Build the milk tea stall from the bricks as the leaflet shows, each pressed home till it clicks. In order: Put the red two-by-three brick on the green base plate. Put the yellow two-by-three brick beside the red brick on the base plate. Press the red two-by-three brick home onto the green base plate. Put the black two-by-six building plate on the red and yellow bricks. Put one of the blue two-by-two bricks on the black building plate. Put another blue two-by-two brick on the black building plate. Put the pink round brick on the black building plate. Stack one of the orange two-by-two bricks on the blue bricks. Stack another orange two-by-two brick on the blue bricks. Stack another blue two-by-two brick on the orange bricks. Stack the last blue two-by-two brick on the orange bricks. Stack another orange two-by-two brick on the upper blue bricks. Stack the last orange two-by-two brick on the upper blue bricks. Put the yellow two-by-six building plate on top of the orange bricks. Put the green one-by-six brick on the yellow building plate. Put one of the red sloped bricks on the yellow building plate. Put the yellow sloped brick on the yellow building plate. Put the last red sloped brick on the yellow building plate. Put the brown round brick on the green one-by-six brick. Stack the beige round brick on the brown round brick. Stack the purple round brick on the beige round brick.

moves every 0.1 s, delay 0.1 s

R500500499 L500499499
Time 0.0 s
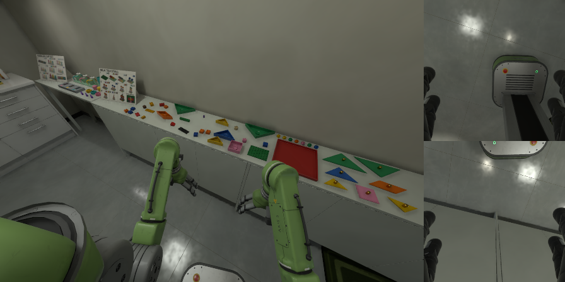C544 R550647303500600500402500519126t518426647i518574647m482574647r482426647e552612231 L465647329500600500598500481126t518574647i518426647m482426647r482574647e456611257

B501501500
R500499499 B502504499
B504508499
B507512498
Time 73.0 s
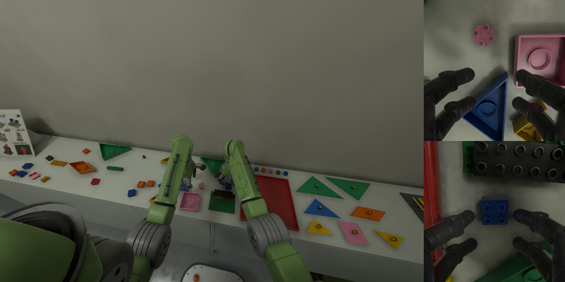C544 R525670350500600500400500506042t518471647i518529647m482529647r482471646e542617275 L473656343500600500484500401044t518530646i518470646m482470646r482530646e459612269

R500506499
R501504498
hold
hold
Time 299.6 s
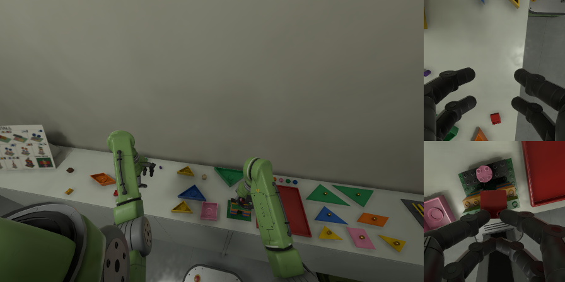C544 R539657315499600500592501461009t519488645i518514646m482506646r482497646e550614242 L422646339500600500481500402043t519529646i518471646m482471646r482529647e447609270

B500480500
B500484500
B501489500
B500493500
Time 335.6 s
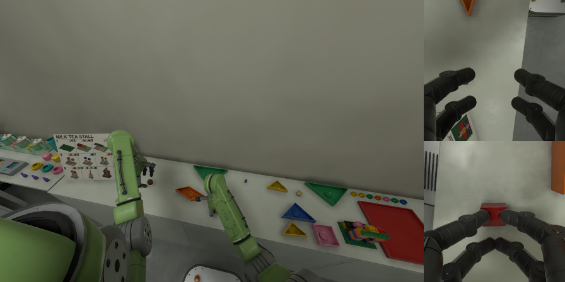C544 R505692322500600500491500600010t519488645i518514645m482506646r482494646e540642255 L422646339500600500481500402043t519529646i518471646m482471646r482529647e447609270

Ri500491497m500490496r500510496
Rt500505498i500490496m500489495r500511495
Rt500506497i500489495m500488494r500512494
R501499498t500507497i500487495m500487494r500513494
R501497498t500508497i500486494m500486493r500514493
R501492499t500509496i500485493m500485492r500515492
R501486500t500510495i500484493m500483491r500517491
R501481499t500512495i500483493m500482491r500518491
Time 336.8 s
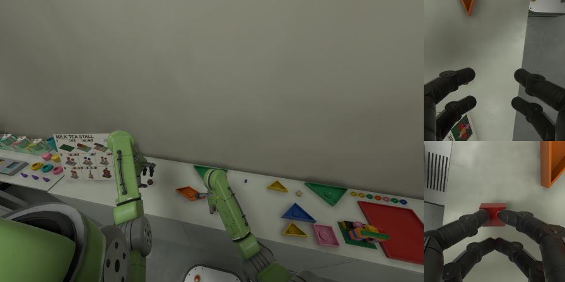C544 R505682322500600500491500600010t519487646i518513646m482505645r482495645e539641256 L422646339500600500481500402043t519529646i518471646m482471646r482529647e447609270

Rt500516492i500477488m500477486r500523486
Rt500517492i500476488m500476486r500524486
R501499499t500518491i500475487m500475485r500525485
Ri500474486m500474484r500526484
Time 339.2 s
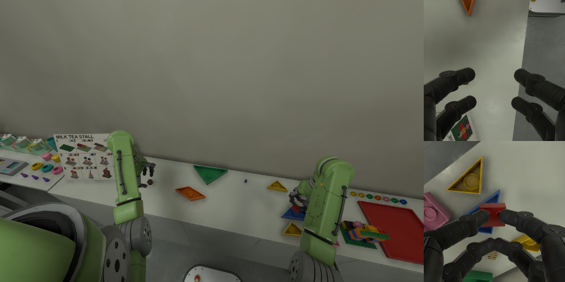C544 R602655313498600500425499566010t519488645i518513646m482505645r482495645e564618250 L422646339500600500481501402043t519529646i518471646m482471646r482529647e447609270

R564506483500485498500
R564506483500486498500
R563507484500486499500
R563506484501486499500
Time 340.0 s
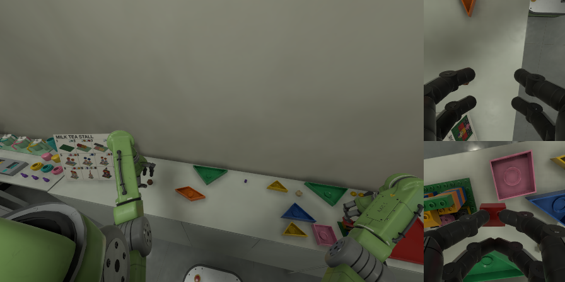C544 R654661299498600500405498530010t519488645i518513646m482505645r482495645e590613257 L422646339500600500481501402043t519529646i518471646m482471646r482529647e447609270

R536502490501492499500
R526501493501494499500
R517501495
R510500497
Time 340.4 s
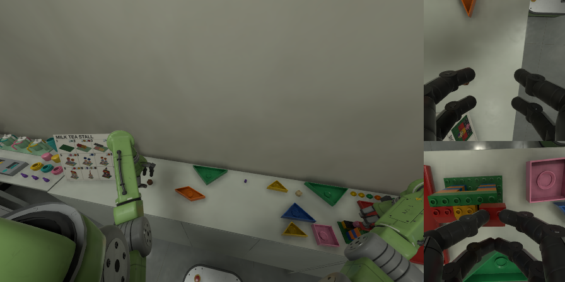C544 R668662296498600500402498519010t519488645i518513646m482505645r482495645e601608258 L422646339500600500481500402043t519529646i518471646m482471646r482529647e446609270

hold
R500498499500499499500
hold
hold
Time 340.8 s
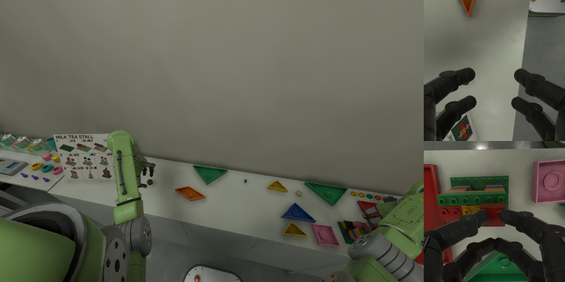C544 R670662295499600500402499518010t519488645i518513646m482505645r482495645e603607258 L422646339500600500481500402043t519529646i518471646m482471646r482529647e447609270

hold
hold
R498499500
R497499500
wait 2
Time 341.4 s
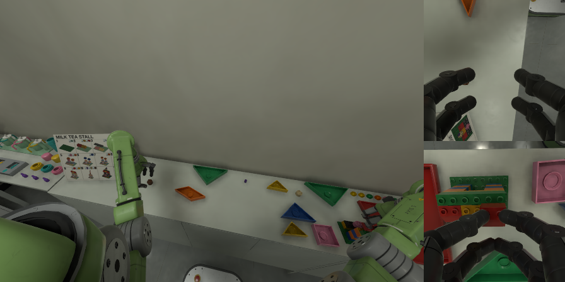C544 R670662296499600500402500518010t519488645i518513646m482505645r482495645e603607258 L422646339500600500481500402043t519529646i518471646m482471646r482529647e447609270

hold
R499501501
R498504502501500500500
R498506503
R498506502
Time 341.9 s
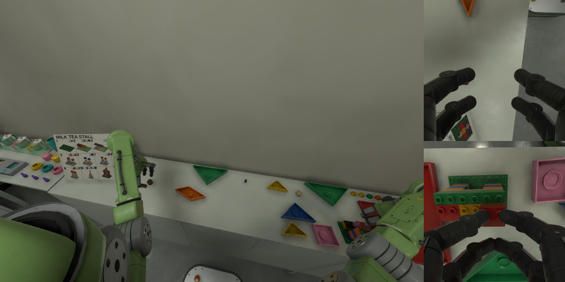C544 R669663296499600500402499518010t519488645i518513646m482505645r482495645e603608258 L422646339500600500481500402043t519529646i518471646m482471646r482529647e447609270

R499506501500500499500
R499507499
R500506497
R501503496
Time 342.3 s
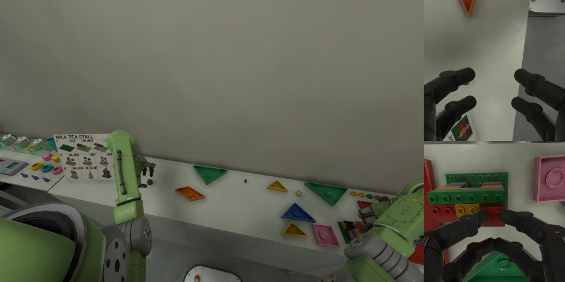C544 R669667297500600500402500518010t519488645i518513646m482505645r482495645e602609258 L422646339500600500481500402043t519529646i518471646m482471646r482529647e447609270

R500502497
R499502498
R499502499
R499501500
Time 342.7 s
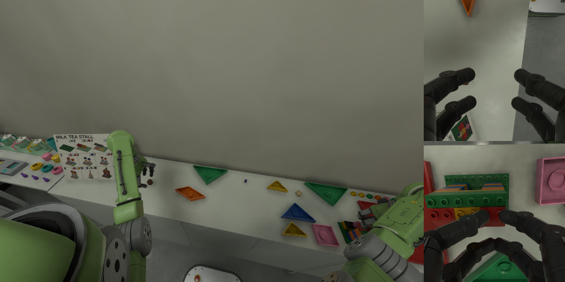C544 R670668296500600500402500518010t519488645i518513646m482505645r482495645e602610258 L422646339500600500481500402043t519529646i518471646m482471646r482529647e447609270

R499502500
R499504499
R499506499
R499507499
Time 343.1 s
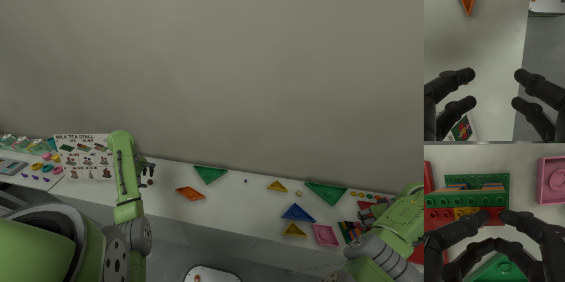C544 R670669297500600500402500518010t519488645i518513646m482505645r482495645e603610259 L422646339500600500481500402043t519529646i518471646m482471646r482529647e447609270

R498505500500500497500
R497505500500500495500
R500505499501500502500
R503505499502500510500
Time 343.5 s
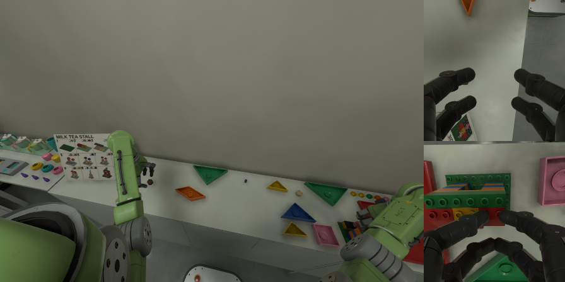C544 R670669297504600500402504518010t519487645i518512645m482505645r482495645e601612258 L422646339500600500481500402043t519529646i518471646m482471646r482529647e447609270

R502505499501500507500
R498505499500500498500
hold
hold
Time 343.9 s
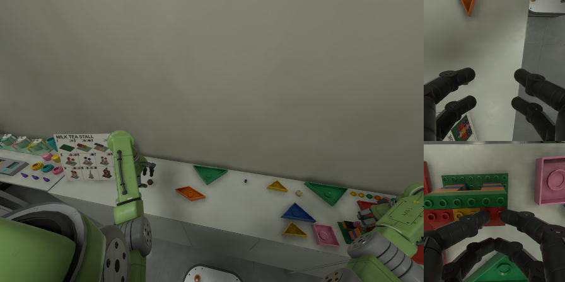C544 R670669297498600500402498518010t519488645i518514645m482505645r482495645e604609259 L422646339500600500481500402043t519529646i518471646m482471646r482529647e447609271

hold
hold
R499501499t500524487i500466479m500467477r500533476 L497506504500499500500m500501500r500499500
R498499499t500515492i500476487m500479486r500521486 L493514509500498500500m500500501r500500501
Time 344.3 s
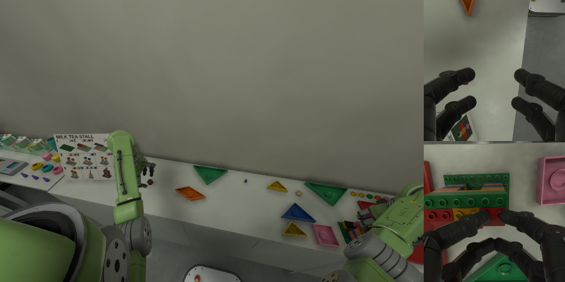C544 R670669297500600500402500518010t519488645i518513645m482505645r482495645e603610259 L422646339500600500481500402043t519529646i518471646m482471646r482529647e447609270

R498498500t500497499i500498497m500504498r500496498 L487523514500496500500m500500501r500501500
Rt500484502i500514501m500522502r500478502 L482530518500494500500m500499500r500501500e492511515
R498494499t500482502i500518501m500524502r500476502 L478536522501493500500m500500499r500500499
R498491498i500518503 L477539524501492501500
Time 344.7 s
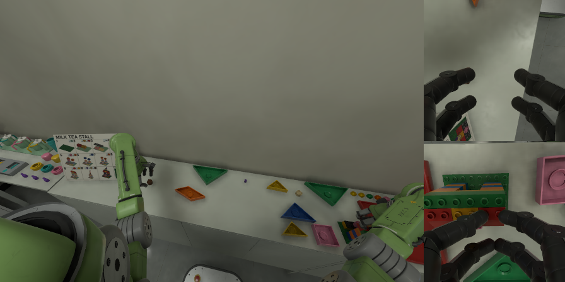C544 R669669297500600500402500518013t519484645i518513644m482509644r482491644e602610258 L417655345500600499487499401043t519529646i518471646m482471647r482529647e444613276

R499486499i500509501 L477540525501492501500
R500484499t500499500i500502500 L477540525501492501500
R500488499 L479537523502493501500
Rt500501500 L482531520502494501500
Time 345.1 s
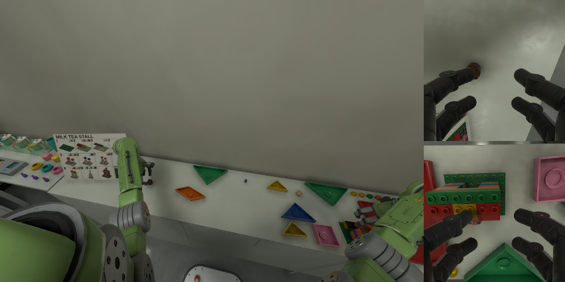C544 R670664297500600501402500518045t519469647i518530647m482529646r482471646e603608258 L408672356501600499498499400043t519529646i518471646m482471646r482529646e438617286

L485525516502495501500
L488519511502496501500
L492513507501497501500
L495507504
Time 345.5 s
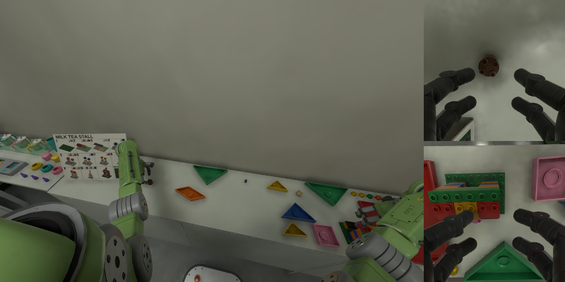C544 R670663296500600501402500518043t519470647i518529646m482529646r482471646e603608258 L402684363500600499506499400043t519529646i518471646m482471646r482529646e434618293

L498503502
L499501499501500500500
L500499499
hold
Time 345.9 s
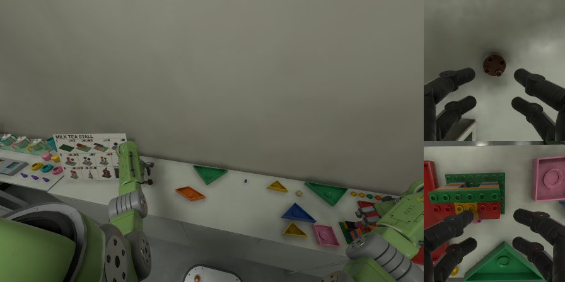C544 R670663296500600501402500518043t519470647i518529646m482529646r482471646e603608258 L401686364500600500507500400043t519529646i518471646m482471646r482529646e433618294

L500500499500501500500t499502500i500499500m500498500r500502500
L503500498500506500500
L507499498500513500500
L509499497500521500500i500499500
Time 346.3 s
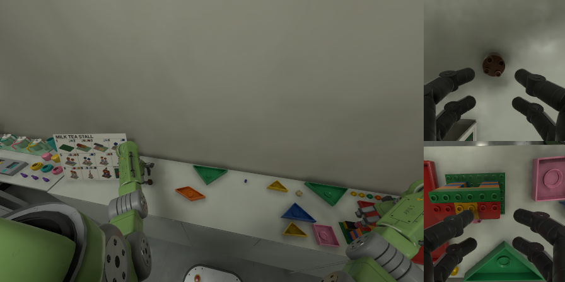C544 R670663296500600501402500518043t519470647i518529646m482529646r482471646e603608258 L401686364500600500504500400044t518530646i518470646m482470646r482530646e434618294

L509499496500527500500
L509500496500529500500
L509500497500528500500
L507500497500524500500
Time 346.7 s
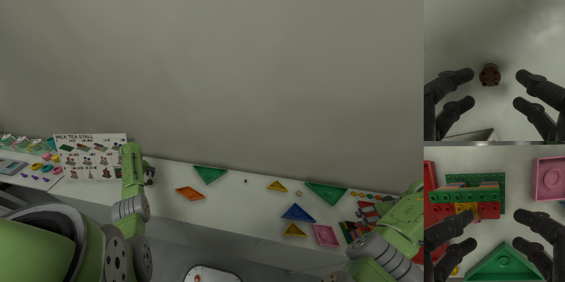C544 R670663296500600501402500518043t519470647i518529646m482529646r482471646e603608258 L405686363500600500468500405046t518531646i518470646m482469646r482531646e436620292

L506500497500518500500
L505499498500512500500
L505499498500507500500
hold
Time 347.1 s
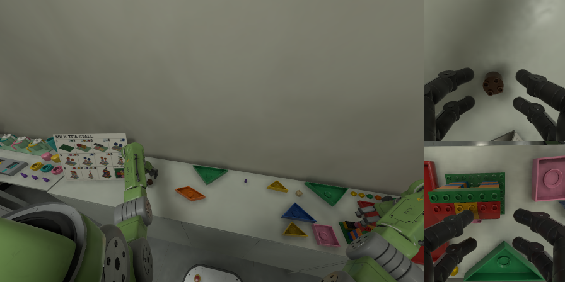C544 R670663296500600501402500518043t519470647i518529646m482529646r482471646e603608258 L408686362499600500443500418046t518531646i518469646m482469646r482531646e438621290

hold
L500500499500500499500
hold
L499500499500500500500
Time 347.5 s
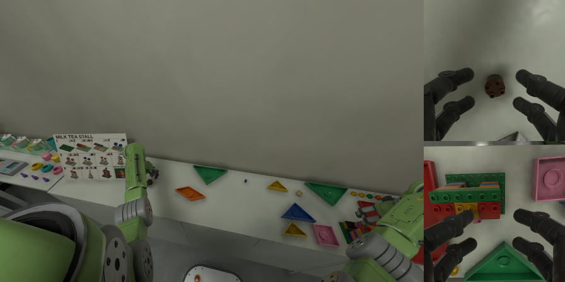C544 R670663296500600501402500518043t519470647i518529646m482529646r482471646e603608258 L409686362500600500441500419046t518531646i518469646m482469646r482531646e438622290

L499499499
L499500499
L499506499
L499513499
L499516499
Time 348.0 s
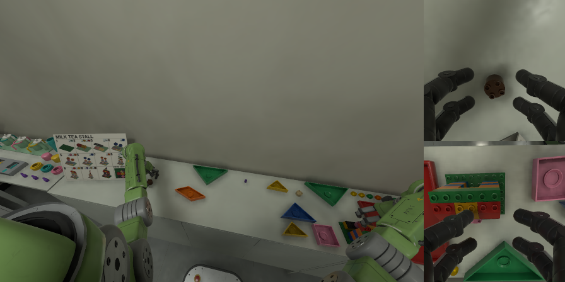C544 R670663296500600501402500518043t519470647i518529646m482529646r482471646e603608258 L409687362500600500441500419046t518531646i518469646m482469646r482531646e438622290

L499515499
L499512499
L500510499
L500507499
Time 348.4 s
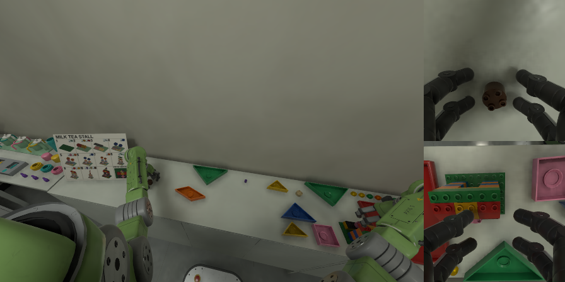C544 R670663296500600501402500518043t519470647i518529646m482529646r482471646e603608258 L409693362500600500441500419046t518531646i518469646m482469646r482531646e438623290

L500505499
hold
hold
hold
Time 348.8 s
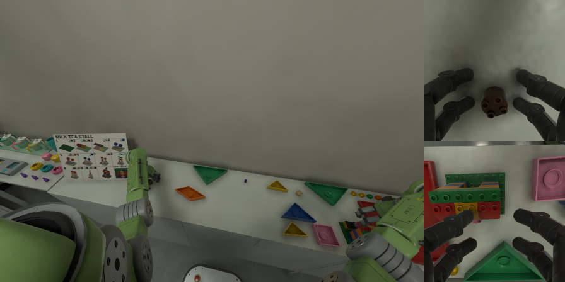C544 R670663296500600501402500518043t519470647i518529646m482529646r482471646e603608258 L409695362500600500441500419046t518531646i518469646m482469646r482531646e438624291

hold
Lt500498500i500502500m500502500r500498500
Lt500493500i500508500m500508500r500492500
Lt500489500i500512500m500511500r500489500
Lt500489500i500512500m500511500r500489500
Li500507500m500508500
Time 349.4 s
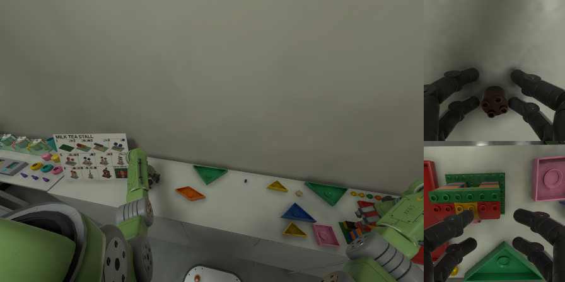C544 R670663296500600501402500518043t519470647i518529646m482529646r482471646e603608258 L409695362500600500441500419030t518523646i518477647m482477646r482523646e438624291

Lt500496498i500508497m500509497r500491497
Lt500488495i500519491m500522491r500478491
Lt500480490i500531483m500535482r500465482
L499500499t500481490i500528484m500537480r500463480
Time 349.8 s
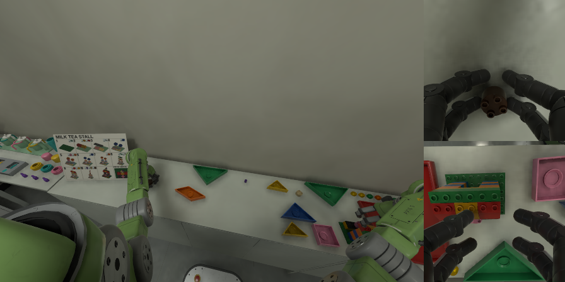C544 R670663296500600501402500518043t519470647i518529646m482529646r482471646e603608258 L409695362500600500441500419004t518512643i518492642m482479646r482521646e438624291

Lt500488493i500517490
Li500515492m500536481r500464481
hold
Li500515491
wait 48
L500497499
L500494499
L500489499
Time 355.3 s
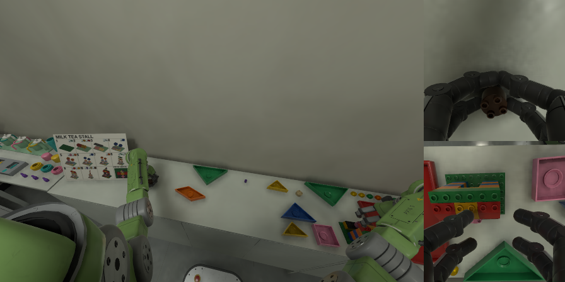C544 R670663296500600501402500518043t519470647i518529646m482529646r482471646e603608258 L409695362500600500441500419000t518508641i518498639m482480646r482521646e438624290

L499484498
L499477499e500496501
L499474499e500496502
L500475499
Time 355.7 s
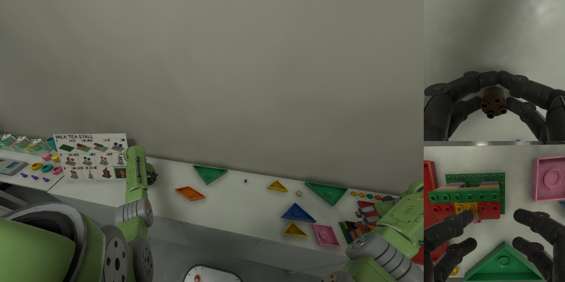C544 R670663296500600501402500518043t519470647i518529646m482529646r482471646e603608258 L409688362499600501441500419000t518508641i518498639m482480646r482521646e438623290

L500481499
L500489499
hold
hold
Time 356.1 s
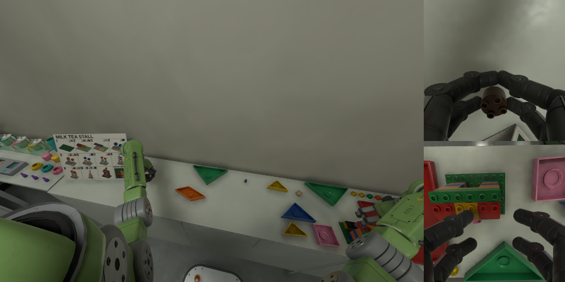C544 R670663296500600501402500518043t519470647i518529646m482529646r482471646e603608258 L409680362499600501441500419000t518508641i518498639m482480646r482520646e438621290

hold
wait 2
L498500499
hold
hold
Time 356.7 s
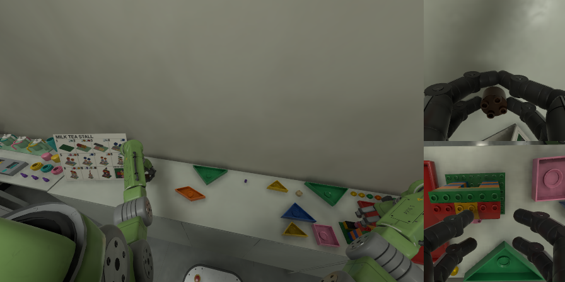C544 R670663296500600501402500518043t519470647i518529646m482529646r482471646e603608258 L409681362500600500441500419000t518508641i518498639m482480646r482520646e438621290

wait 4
R496492496
R493486493
R491483491
R491484491 L499499499
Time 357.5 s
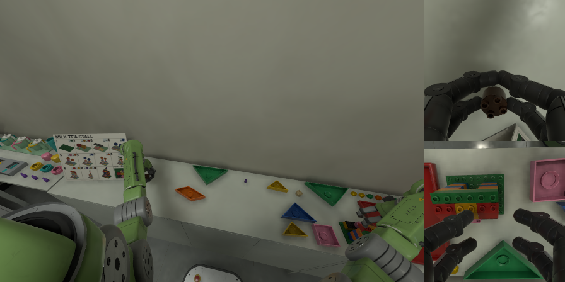C544 R668660295500600501402500518043t519470647i518529646m482529646r482471646e601608257 L409681362500600500441500419000t518508641i518498639m482480646r482520646e438621290

R494490495
R498496498
hold
hold
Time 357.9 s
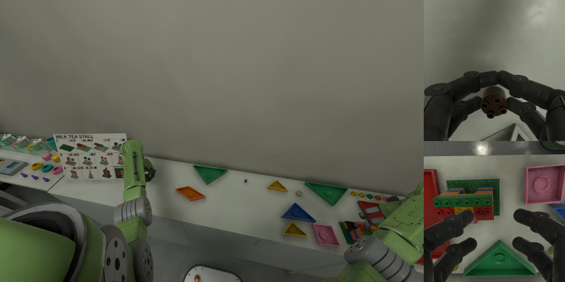C544 R666656293500600501402500518043t519470647i518529646m482529646r482471646e600607256 L409680362500600500441500419000t518508641i518498639m482480646r482520646e438621290

hold
hold
hold
R499499498
hold
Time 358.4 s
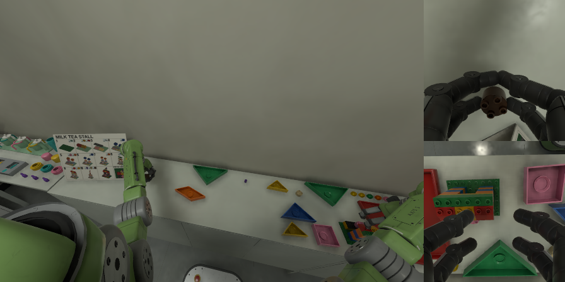C544 R666656293500600501402500518043t519470647i518529646m482529646r482471646e600607256 L409680362500600500441500419000t518508641i518498639m482480646r482520646e438621290

hold
hold
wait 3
B499502500
B499503500
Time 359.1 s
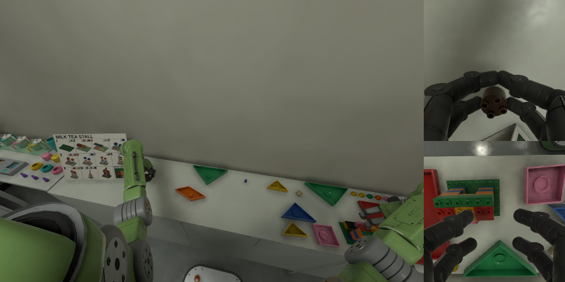C544 R666656293500600501402500518043t519470647i518529646m482529646r482471646e600607256 L409680362500600500441500419000t518508641i518498639m482480646r482520646e438621290

B499505500
B499505500
B498506500
B498507500
